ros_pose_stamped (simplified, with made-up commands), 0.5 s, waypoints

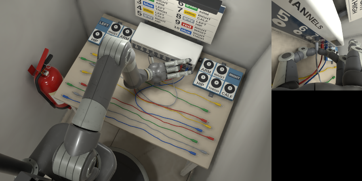R 724 -58 42, 75 -46 -47, 7 -65 75, 4, tips 0 -15 157, 30 108 170, 0 12 159, -30 108 170. Base. Camera 61 -271 1470, 29 21 -93, 52 -85 -3
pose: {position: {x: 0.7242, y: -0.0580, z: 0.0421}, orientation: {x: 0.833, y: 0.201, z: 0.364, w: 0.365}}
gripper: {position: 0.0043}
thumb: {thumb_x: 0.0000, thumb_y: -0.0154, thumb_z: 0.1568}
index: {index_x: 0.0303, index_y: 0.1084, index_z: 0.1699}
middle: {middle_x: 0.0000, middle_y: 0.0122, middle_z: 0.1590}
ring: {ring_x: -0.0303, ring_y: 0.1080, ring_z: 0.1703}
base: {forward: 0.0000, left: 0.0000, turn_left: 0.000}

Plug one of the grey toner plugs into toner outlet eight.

pose: {position: {x: 0.7410, y: -0.0547, z: 0.0441}, orientation: {x: 0.832, y: 0.201, z: 0.366, w: 0.365}}
gripper: {position: 0.0000}
thumb: {thumb_x: 0.0000, thumb_y: -0.0008, thumb_z: 0.1473}
index: {index_x: 0.0303, index_y: 0.1015, index_z: 0.1735}
middle: {middle_x: 0.0000, middle_y: -0.0126, middle_z: 0.1428}
ring: {ring_x: -0.0303, ring_y: 0.1045, ring_z: 0.1718}
base: {forward: 0.0006, left: 0.0000, turn_left: 0.000}
